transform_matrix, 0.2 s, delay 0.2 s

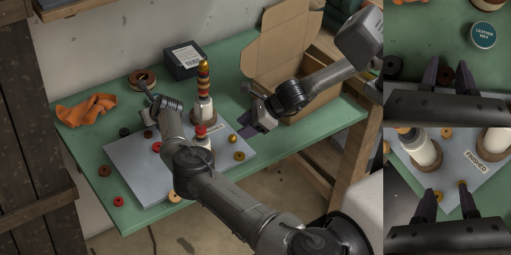R 572 5 902, 39 59 -71, 83 -56 0, 40. L 831 180 831, 71 0 -71, 0 -100 0, 32. Base. Camera -318 708 1989, 62 -37 -69, -52 -85 -1
right matrix: 0.396 0.831 0.390 0.572 0.590 -0.556 0.586 0.005 0.704 -0.001 -0.711 0.902; gripper: 0.040
left matrix: 0.705 -0.001 0.709 0.831 0.000 -1.000 -0.002 0.180 0.709 0.001 -0.705 0.831; gripper: 0.032
base: 0.000 0.000 0.000

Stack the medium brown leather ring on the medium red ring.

right matrix: 0.396 0.831 0.390 0.573 0.590 -0.556 0.586 0.006 0.704 -0.001 -0.710 0.902
left matrix: 0.697 -0.176 0.695 0.796 -0.124 -0.984 -0.125 0.185 0.706 0.001 -0.708 0.893; gripper: 0.000
